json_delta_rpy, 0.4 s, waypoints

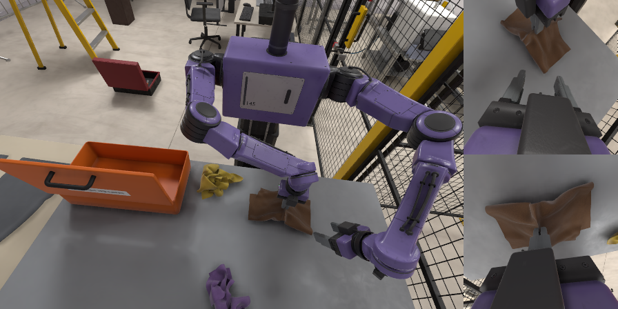R 385 122 927, 0 0 -100, -11 -99 0, 2. L 498 231 1000, -46 -31 -83, -57 82 1, 61. Base. Camera 764 -62 1657, -62 -5 -78, -14 99 4

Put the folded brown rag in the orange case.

{"right": {"position": {"x": 0.0, "y": 0.0, "z": 5.2}, "grip": 0.05}, "left": {"position": {"x": -9.7, "y": -51.7, "z": -12.8}, "rotation": {"roll": -2.2, "pitch": 4.4, "yaw": -17.7}, "grip": 0.69}}
